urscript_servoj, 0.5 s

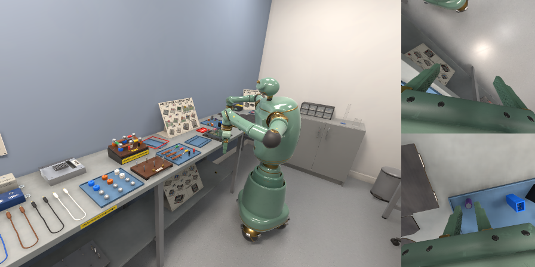R joints 89 103 -83 114 120 -98 72, 350 -526 50, 1 0 -100, 51 86 1, 26. L joints 101 72 -78 121 137 -122 92, 433 331 123, 1 0 -100, -1 100 0, 110. Torso joints 226. Base. Camera 535 1407 627, 4 -93 -37, -100 -7 7
servoj([1.5549, 1.7937, -1.4528, 1.9833, 2.0973, -1.7181, 1.2584]) # right
rq_move(194) # right
servoj([1.7673, 1.2550, -1.3657, 2.1196, 2.3844, -2.1308, 1.6103]) # left
rq_move(0) # left
set_torso([0.226])
set_base([0.000, 0.000, 0.0000])

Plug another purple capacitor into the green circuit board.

servoj([1.5276, 1.7790, -1.5020, 1.9715, 2.0303, -1.6238, 1.2226]) # right
set_base([0.000, 0.000, 0.0001])
